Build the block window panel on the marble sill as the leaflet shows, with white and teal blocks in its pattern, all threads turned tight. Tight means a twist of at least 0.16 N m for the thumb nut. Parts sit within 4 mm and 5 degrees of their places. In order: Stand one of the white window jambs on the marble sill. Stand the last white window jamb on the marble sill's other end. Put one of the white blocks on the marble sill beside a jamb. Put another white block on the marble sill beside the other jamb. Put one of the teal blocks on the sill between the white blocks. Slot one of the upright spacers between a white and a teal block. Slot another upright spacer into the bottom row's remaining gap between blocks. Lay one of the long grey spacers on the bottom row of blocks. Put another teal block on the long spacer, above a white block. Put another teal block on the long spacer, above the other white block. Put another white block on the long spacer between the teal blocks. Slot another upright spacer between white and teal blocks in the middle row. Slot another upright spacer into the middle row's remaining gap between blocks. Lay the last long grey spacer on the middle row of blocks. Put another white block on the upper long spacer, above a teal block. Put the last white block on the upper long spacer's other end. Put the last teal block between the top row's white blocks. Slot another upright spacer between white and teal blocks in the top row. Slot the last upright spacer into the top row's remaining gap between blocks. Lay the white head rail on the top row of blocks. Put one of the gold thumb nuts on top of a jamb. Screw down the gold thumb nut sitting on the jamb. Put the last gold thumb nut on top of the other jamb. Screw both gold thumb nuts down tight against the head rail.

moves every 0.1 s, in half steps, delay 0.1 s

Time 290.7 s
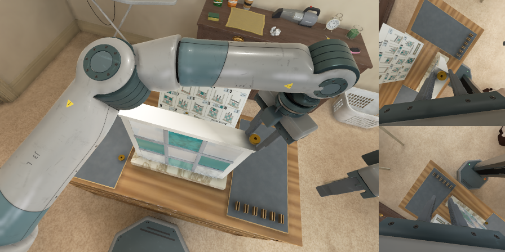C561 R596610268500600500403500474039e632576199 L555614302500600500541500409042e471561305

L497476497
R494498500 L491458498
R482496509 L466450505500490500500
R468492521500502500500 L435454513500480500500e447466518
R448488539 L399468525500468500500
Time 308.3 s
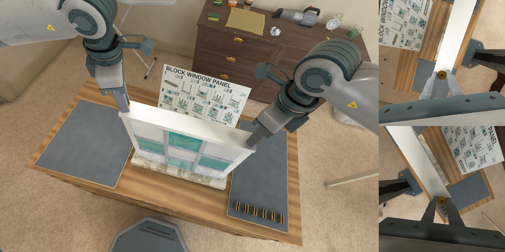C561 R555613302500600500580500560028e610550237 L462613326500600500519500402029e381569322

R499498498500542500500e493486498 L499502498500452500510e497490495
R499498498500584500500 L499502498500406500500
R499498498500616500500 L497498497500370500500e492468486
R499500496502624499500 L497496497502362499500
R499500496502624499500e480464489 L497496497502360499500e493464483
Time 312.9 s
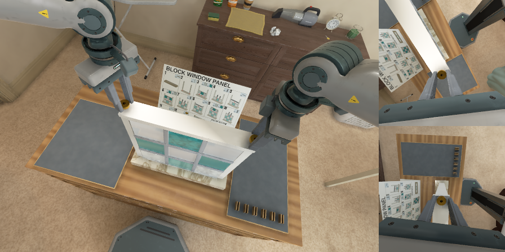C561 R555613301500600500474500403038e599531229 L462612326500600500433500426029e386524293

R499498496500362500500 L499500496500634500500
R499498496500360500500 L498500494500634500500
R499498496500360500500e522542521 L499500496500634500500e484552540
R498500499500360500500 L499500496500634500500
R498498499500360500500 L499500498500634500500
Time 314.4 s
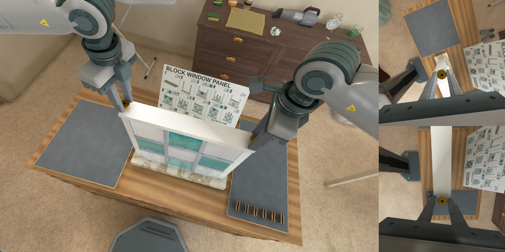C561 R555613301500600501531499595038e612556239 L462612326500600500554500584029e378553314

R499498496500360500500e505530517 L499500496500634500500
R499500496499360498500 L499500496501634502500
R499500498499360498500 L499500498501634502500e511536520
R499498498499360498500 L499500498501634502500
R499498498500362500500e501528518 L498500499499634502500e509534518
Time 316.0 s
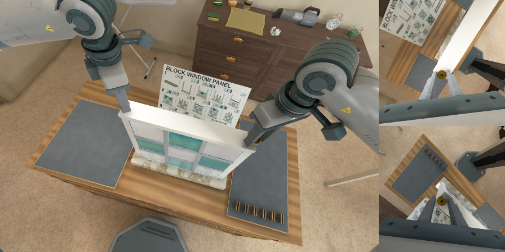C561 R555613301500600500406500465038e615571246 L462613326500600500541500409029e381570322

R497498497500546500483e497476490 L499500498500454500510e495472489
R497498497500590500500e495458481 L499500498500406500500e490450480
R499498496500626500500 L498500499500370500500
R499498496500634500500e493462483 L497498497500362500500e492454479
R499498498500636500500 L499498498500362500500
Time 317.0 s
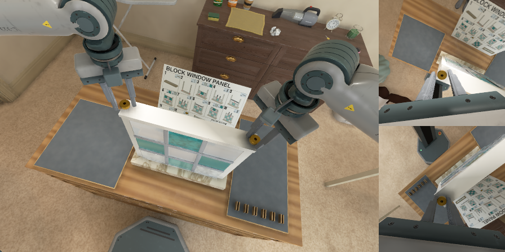C561 R555613301500600500453500588028e613558240 L462613326499600500595500531039e378556315

R499498498500632500500 L499498498500366500500
R499498498500628500500e487470491 L499498498502370499500
R499498498500626500500 L499498498502372499500
R499498496500624500500 L499496498502374499500
R497498497500628500500 L499498496500372500500
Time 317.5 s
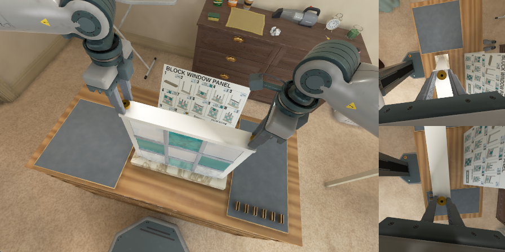C561 R555614301500600500556500583028e611552237 L462613326500600500516500599039e378548311

R497498497500630500500 L499498496500368500500
R499498498500634500500 L499498498502364499500e508460475
R499498498500636500500 L499498498502362499500
R499498498500636500500 L498498499502362499500
R499498496500636500500e477462490 L497498497502362499500e515456469
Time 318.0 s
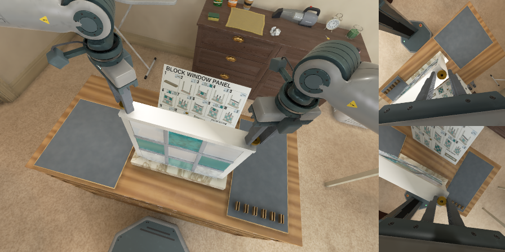C561 R555614301500600500600500499028e608546235 L462613326499600500426499567039e379540306

R499498496500636500500 L498498499502362499500
R498498499500638500500 L499498498502362499500e521448463
R499498498500638500500 L499498498501362498500
R499498498499636498500 L499498498499362498500
R499498498499636498500e462452489 L499498496500362500500e532450458
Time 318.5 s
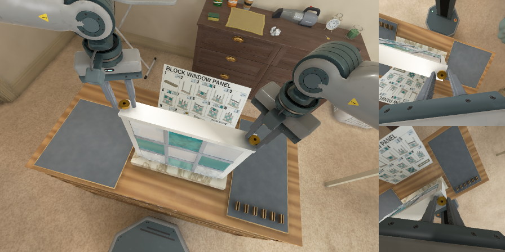C561 R555614301499600500551500414028e604537231 L462613326500600500405500470039e383530299

R498498499499636498500 L498498499500362500500
R497498497500636500500 L499496498502362499500
R499498496500636500500 L499498498502362499500
R499498496500608500500 L499498498500390500500
R499498498500564500500 L498498499500434500500
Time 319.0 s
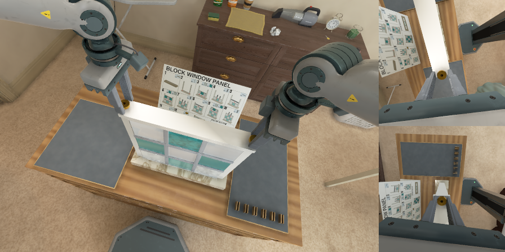C561 R555614301500600500454500411028e595527228 L462613326500600500477500403039e389519289

R499498498500526500500
hold
hold
R497498497499492498510 L499498496500508500483
R497498497499452498500e541546522 L498498494500548500500e470540543
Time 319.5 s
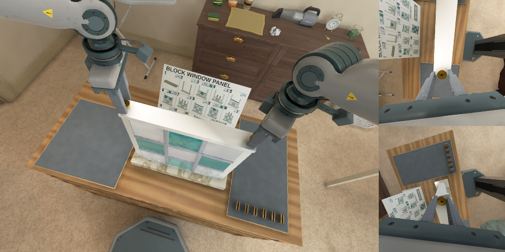C561 R555614301500600500439500421033e593524227 L462613326500600500495500400039e392516286

R497498497500408500500e564576531 L499500496500592500500e453564564
R500500500500376500500 L498500499500624500500
R502500501500364500500 L499500502500634500500
R499498498500362500500 L499500498500638500500
R498496494500360500500 L499500496500638500500
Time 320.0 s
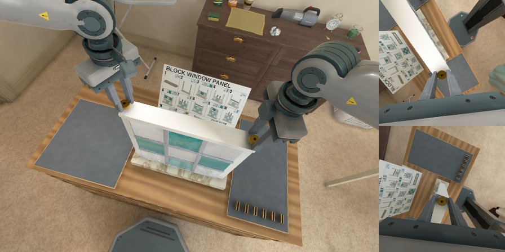C561 R555614302500600500508500400038e602536231 L462613326500600500430500429029e384526295

R497498497500360500500e524544519 L499500496500640500500e485554543
R499498496500360500500 L499500496498638501500
R499500498500360500500 L499500496498638501500
R499498498500362500500e518540520 L497500497500638500500e491548536
R498500499500362500500 L499500498500638500500
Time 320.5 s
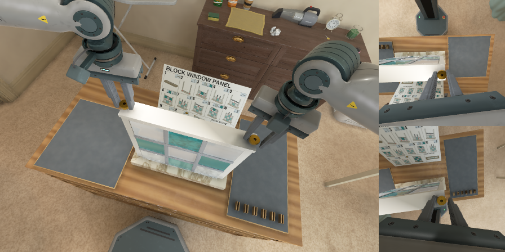C561 R555614301500600500590500457038e608546234 L462613326500600500403500524029e380538304

R497498497500362500500e510528516 L499500496500638500500
R499498496500364500500e507524512 L499500496500634500500
R499498498500368500500 L497500497500630500500
R499498498500368500500e507528517 L499500498500632500500e501542527
R499500496500366500500 L499500498500634500500
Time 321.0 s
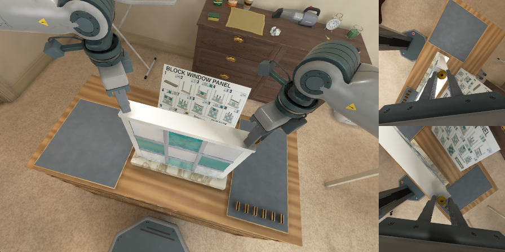C561 R555614301500600500584500554038e611552237 L462613326500600501469500595029e378547310

R498498499500362500500 L499500498501638502500
R499500496500360500500e507532519 L499500496500638500500e504540524
R498498499500360500500 L499500496500638500500
R499498496500360500500 L497500497500638500500
R499498496500360500500e503532520 L499500496500638500500e508540521
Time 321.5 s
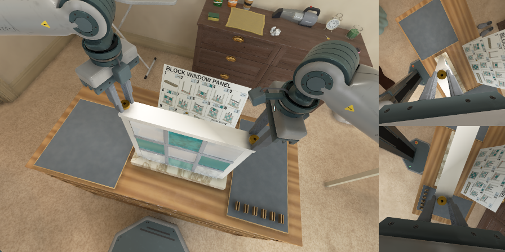C561 R555614301500600500497500600038e613559240 L462613326500600500565499576029e378555315

R499498498499360498500 L499500498501638502500
R499498498499360498500 L499500498501638502500
R498500499500362500500e501530518 L499500498501640502500e511536520
R499500498500362500500 L497500497500640500500
R499498496500360500500 L499500496500640500500
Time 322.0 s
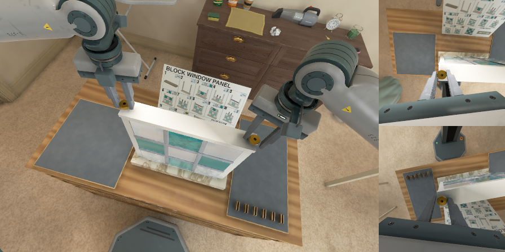C561 R555614302500600500412500547038e614566244 L462613326500600500598500483029e379564319

R499498496500360500500e501528518 L499500496500638500500e512536515
R497498497500362500500 L499500498501636502500
R499498498499398498500 L499500498501600502500
R499498498499444498500 L499500496500556500500
R499498498
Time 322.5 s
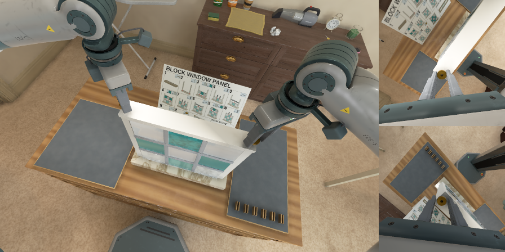C561 R555614301500600500410500457038e615572246 L462613326500600500545500411029e381571322

R497498497500496500500 L497500497
hold
hold
R499498498500546500483e498484494 L499500498500454500510e494462485
R499500498500594500500e497458480 L499500498500408500500
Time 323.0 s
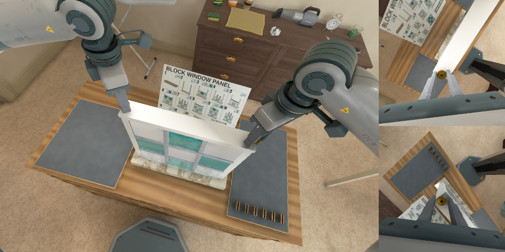C561 R555614301500600500411500454038e615572247 L462613326500600500542500409029e381571323

R499498498502630499500 L499498498500372500500e489444476
R499498496502638499500 L497496497500364500500
R499498498502640499500e494468487 L499496498500362500500
R500498500500640500500 L499498498500362500500
R499498498500640500504e493466488 L499500498500362500500e497464482
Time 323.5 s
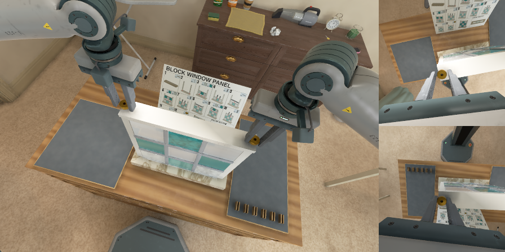C561 R555614301500600500410500544028e614564243 L462613326500600500598500479039e379562318

R499498496500640500500 L499498498502362499500
R499498496500640500500e491468488 L499498498502362499500
R499498498500638500500 L499496496502362499500
R499498498500634500500e489468489 L499498498499366498500e499464480
R499498498500632500500 L498498499499370498500e500474485
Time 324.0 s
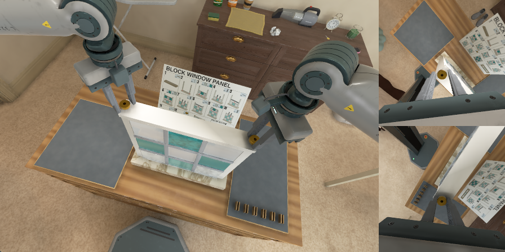C561 R555614301500600500483500599028e613557239 L462613326499600500575500566039e378554314

R499498496500628500500 L498498499499372498500
R499498496500628500500 L499498496500374500500
R499498496500630500500 L499498496500372500500
R499498498500634500500 L499498496500368500500e509462479
R499498498500636500500 L499498498502364499500
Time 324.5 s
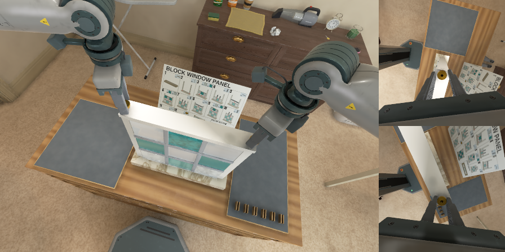C561 R555614301500600500578500562028e610551236 L462613326500600499479500598039e378547311

R499498498500638500500 L499498498502362499500
R499498496500640500500 L499498498502362499500e513456472
R499498496500640500500 L498498499500362500500
R498498499500640500500e475460490 L499498498500362500500
R498498499500640500500 L499498498500362500500
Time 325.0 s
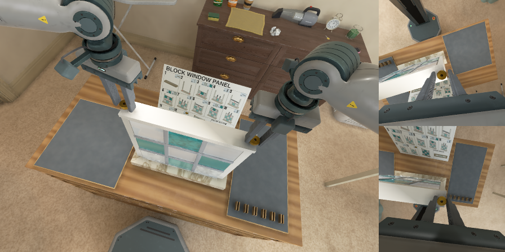C561 R555614301500600500593500464028e607544234 L462613326500600500405500532039e380538304

R499498498500640500500 L499498496500362500500e524450465
R499498496500640500500 L497498497500362500500
R499498496500640500500e464452489 L498498499500362500500
R499498496500640500500 L499498498500362500500
R499498498500640500500 L499498498500362500500
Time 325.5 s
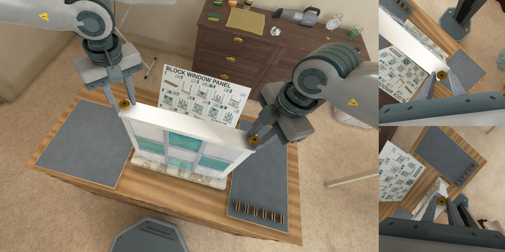C561 R555614301499600500516501401028e602535230 L462613326500600500424500435039e384527296

R499498498500638500500 L499498498501362502500e547446450
R499498498500610500500 L498498499501390502500
R499498498499566498500 L499496498502436501500
L499498498502476499500
hold
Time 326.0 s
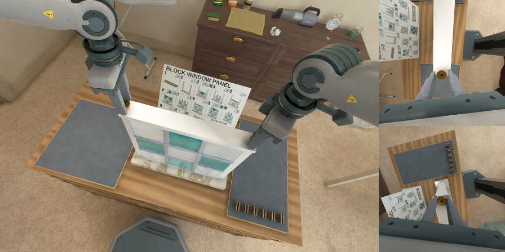C561 R555614301500600501440500420028e594526227 L462613326500600500494500400039e391517287

R498498499500500500500 L498500499
hold
L499498496500500500500
R499498496500488500510 L499498496500510500483e494512516
R497498497500448500500e540546518 L499498496500550500500e463554555
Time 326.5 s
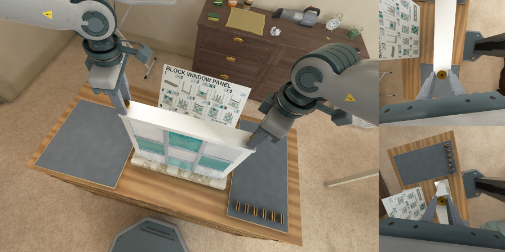C561 R555614301500600500439500421028e593525228 L462613326500600500494500400039e391517286

R498498499500404500500e565578528 L498500499500594500500e446580577
R500500500500374500500 L498500501500626500500
R502500501500364500500 L498500501498636501500
R499498496500362500500 L499500498500640500500
R498498494500360500500 L497500495500640500500
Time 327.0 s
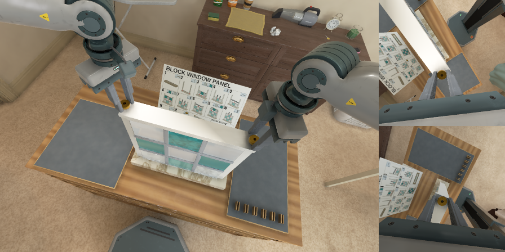C561 R555614302500600500511500401038e603537231 L462613326500600500428500431029e383529298

R497498495500360500500e522542519 L497500495500640500500e486552539
R498498499500360500500 L497498497498638501500
R498498499500362500500 L499498498498638501500
R499498498500362500500e515538519 L499498498500638500500e497548534
R499500498502366499500 L499498498500634500500
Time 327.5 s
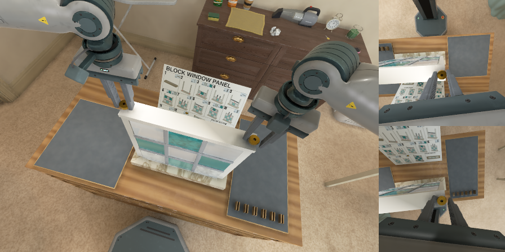C561 R555614301500600500591500459038e609547235 L462613326500600500404500527029e379540306

R499498496500368500500e510526514 L499498496500630500500
R499498496500368500500e507522512 L499498496500630500500
R499498496500366500500 L499498496500634500500e502536522
R498500499500366500500 L499498498498634501500e503528518
R499500496500368500500 L499498498498632501500
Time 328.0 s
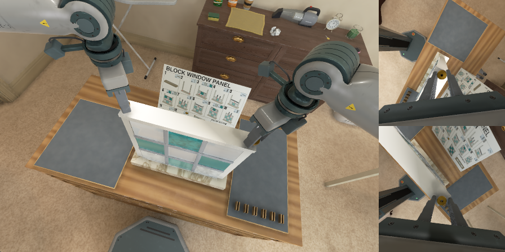C561 R555614301500600500584500555038e611552237 L462613326500600500470500596029e378549312

R499498498500368500500 L499498498500630500500e503532520
R499498498502366499500 L499498496500634500500
R498498499500362500500e505530517 L499498496500636500500e504538522
R497498497500360500500 L499498496498638501500
R499498496499360498500 L499498496498638501500e508538521
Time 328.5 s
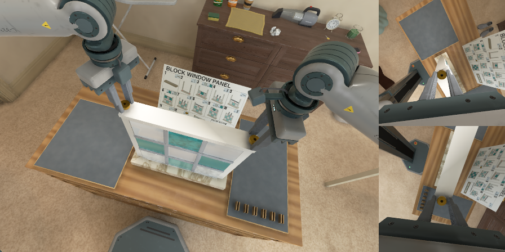C561 R555614302500600500498500600038e613560240 L462613326500600500564500577029e378556315

R499500496499360498500 L499498496500640500500
R499498496500362500500e503530518 L499498496500640500500e509536518
R499498498500362500500 L499498496500638500500
R499498498500360500500e502526516 L499498498500638500500e510534516
R499498498502360499500 L499498498500638500500
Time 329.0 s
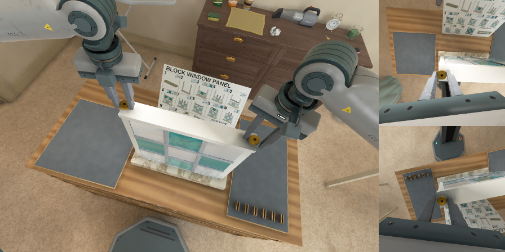C561 R555614301500600500418500557038e614566243 L462613326500600500600500494029e379564319

R499498496502360499500 L499498498500640500500
R499500496499362498500e500528516 L499498496500638500500e510536516
R499500496499394498500 L499498496500606500500
R498498499499438498500 L499498496500560500500
L497498497500522500500
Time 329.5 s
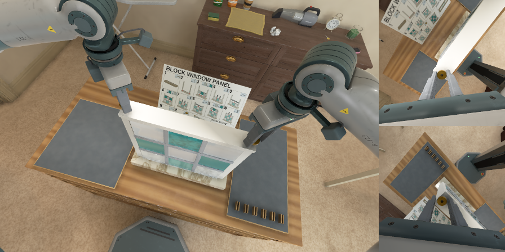C561 R555614301500600500410500457038e615572246 L462613326500600500544500410029e381571322

hold
R499498496
hold
hold
hold
L498498499
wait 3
R499498498500546500483e499488496 L499498498500454500510e494464487
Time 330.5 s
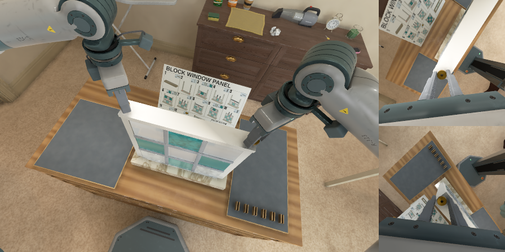C561 R555614301500600500412500452038e615572247 L462613326500600500540500408029e381572323

R498498499500594500500e497462482 L499498498500408500500
R499498496501630502500 L497496497500372500500e492446477
R499498496500638500500 L497496497500364500500
R499498498500638500500e494468487 L499496498500362500500e495464483
R498498501500640500500 L500500500500362500500
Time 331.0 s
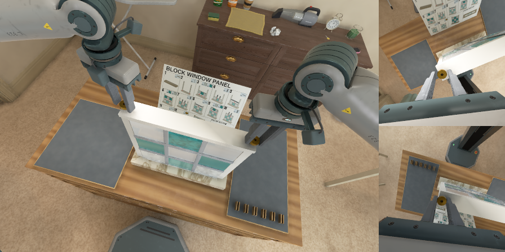C561 R555614301500600500403500524028e614566243 L462613326500600500591500458039e379563319

R499498498500640500504e493468488 L499500498500360500500
R499498496500640500500 L499498498502360499500
R499498496502640499500e493468488 L499496496502360499500e499462482
R499498498500640500500 L499498496500362500500
R499498498500636500500e489468489 L499498496500366500500e501462481
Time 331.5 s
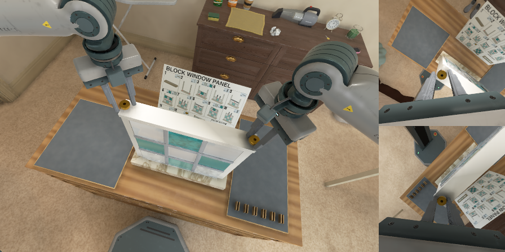C561 R555614301500600500472500596028e613559240 L462613326500600500582500558039e378556315

R499498498500632500500 L499498498500370500500
R499498496500628500500 L499498498502374499500
R499498496500626500500 L499498498502374499500
R497498497500628500500 L499498498502372499500
R498498499500634500500 L499498498500368500500
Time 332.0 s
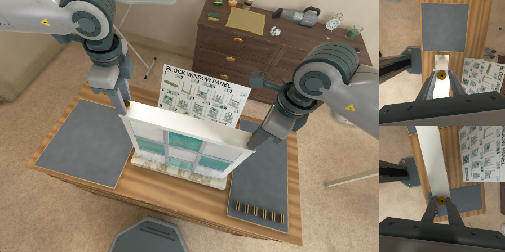C561 R555614301500600500557500582028e611553237 L462613326500600500508500600039e378548311

R499498498500638500500 L499498498500364500500e507464480
R499498498500640500500 L498498499500362500500
R499498496500640500500e482462488 L497498497502360499500e511456470
R499498496500640500500 L499498496502362499500
R499498496500640500500 L499496496502362499500e516452469
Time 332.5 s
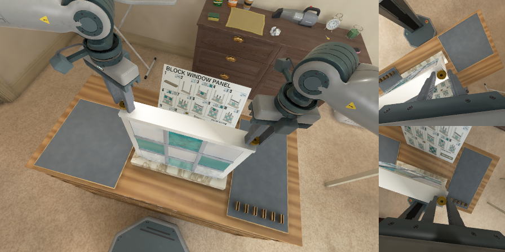C561 R555614301500600500599500485028e609546235 L462613326500600500414500551039e379540306

R499498498500640500500 L499496498500362500500
R499498498500640500500e470456489 L499498498500360500500e524450465
R499498498500640500500 L498498499500362500500
R497498497500640500500 L498498499500362500500
R499498496500640500500e462452489 L498498499500362500500e534448458
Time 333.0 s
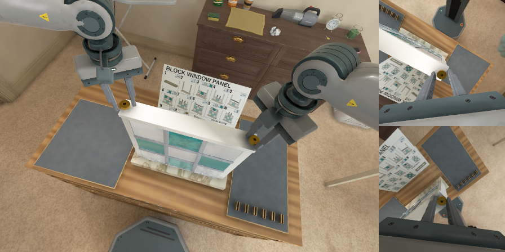C561 R555614301500600500546500411028e603537231 L462613326500600500408500461039e383530298

R499498498500638500500 L499498498500362500500
R499498498498638501500 L499498498501362502500
R499498498500610500500 L499498496501390502500
R499498498500566500500 L499498498501434502500
hold
